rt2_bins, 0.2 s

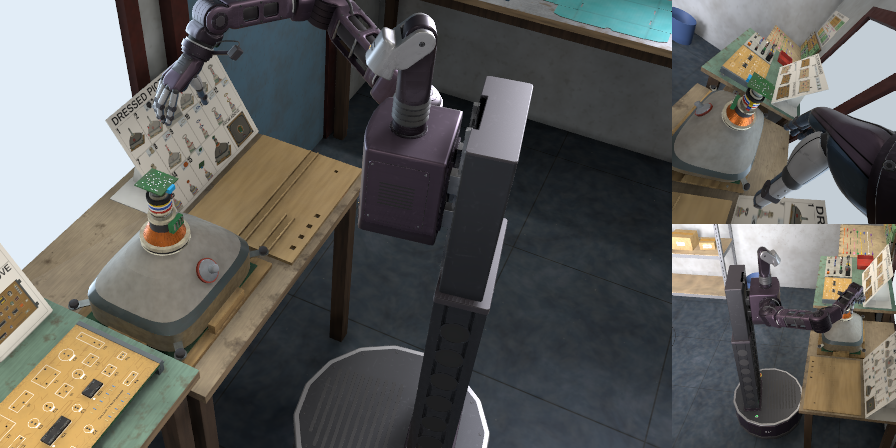R 527 -63 1092, 0 0 -100, 46 89 0, 81, tips 13 -11 103, 18 88 105, 3 89 105, -11 90 102, -23 88 86. Base. Camera -118 1130 2067, 18 -69 -70, -96 -28 3

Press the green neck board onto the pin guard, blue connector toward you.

0 128 127 128 129 128 128 0 128 128 128 128 128 128 128 128 128 128 128 128 128 128 128 128 128 128
